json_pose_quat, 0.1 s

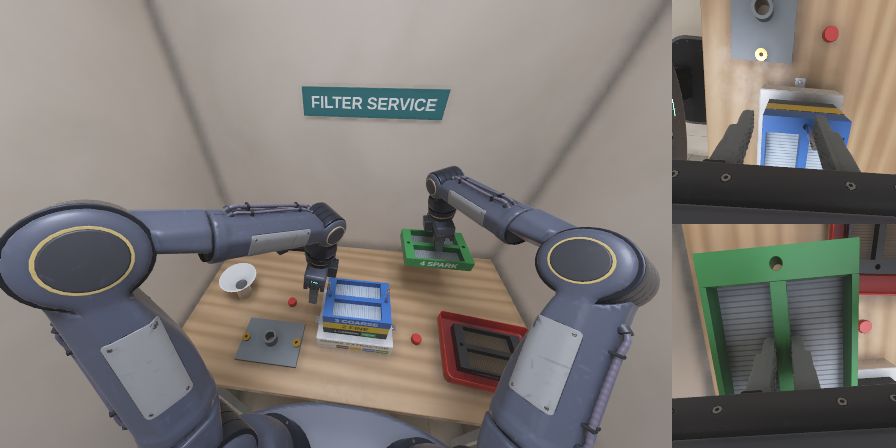R 576 -240 1040, 1 -20 -98, -100 -1 0, 13. L 385 106 1031, -1 13 -99, 100 1 -1, 56. Base. Camera 57 10 1539, 75 10 -65, 13 -99 0
{"right": {"position": [0.576, -0.240, 1.040], "rotation": [0.071, 0.706, -0.701, 0.075], "gripper": 0.013}, "left": {"position": [0.385, 0.106, 1.031], "rotation": [0.050, -0.704, -0.707, -0.045], "gripper": 0.056}, "base": [0.000, 0.000, 0.000]}

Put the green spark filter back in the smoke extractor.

{"right": {"position": [0.556, -0.210, 1.073], "rotation": [0.071, 0.706, -0.700, 0.074], "gripper": 0.007}, "left": {"position": [0.370, 0.148, 0.999], "rotation": [0.037, -0.704, -0.708, -0.034]}}
